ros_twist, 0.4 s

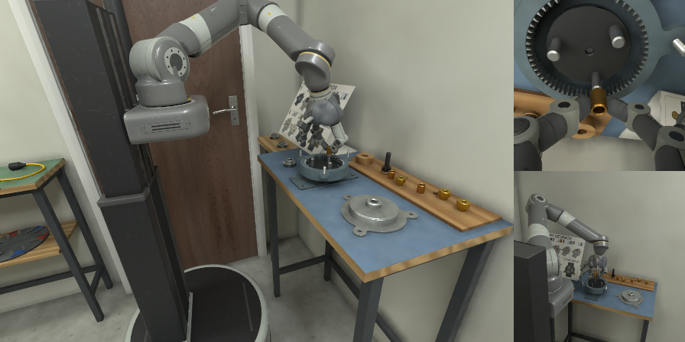R 538 -40 97, 29 20 -94, -38 92 8, 13, tips 0 -20 175, 30 95 176, 0 17 177, -30 94 176. Camera 176 -758 372, 15 90 -41, 98 -19 -7

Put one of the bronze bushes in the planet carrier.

twist: {linear: {x: 0.001, y: 0.000, z: -0.021}, angular: {x: -0.01, y: -0.02, z: 0.00}}
gripper: {position: 0.000}
thumb: {thumb_x: 0.000, thumb_y: 0.000, thumb_z: 0.000}
index: {index_x: 0.000, index_y: 0.000, index_z: 0.000}
middle: {middle_x: 0.000, middle_y: 0.000, middle_z: 0.000}
ring: {ring_x: 0.000, ring_y: 0.000, ring_z: 0.000}
